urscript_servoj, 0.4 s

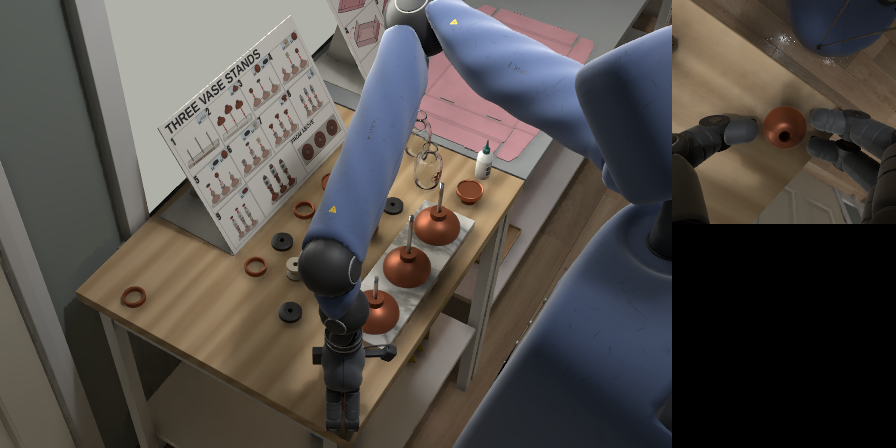R joints 90 4 -117 124 -67 -14 69, 439 91 15, 0 0 -100, -74 67 0, 46, tips 0 -35 159, 15 33 160, -15 34 160. Torso joints 770. Base. Camera -178 660 1399, 50 -45 -74, -66 -75 1
servoj([1.5766, 0.0774, -2.0408, 2.1633, -1.1760, -0.2515, 1.1956])
rq_move(177)
set_thumb([0.000, -0.035, 0.159])
set_index([0.015, 0.033, 0.160])
set_middle([-0.015, 0.034, 0.160])
set_torso([0.770])
set_base([0.000, 0.000, 0.0000])

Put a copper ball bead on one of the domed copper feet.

servoj([1.5775, 0.0756, -2.0517, 2.1587, -1.1638, -0.2528, 1.1901])
rq_move(188)
set_thumb([0.000, -0.031, 0.159])
set_index([0.015, 0.028, 0.160])
set_middle([-0.015, 0.029, 0.160])
set_base([0.000, 0.000, 0.0001])
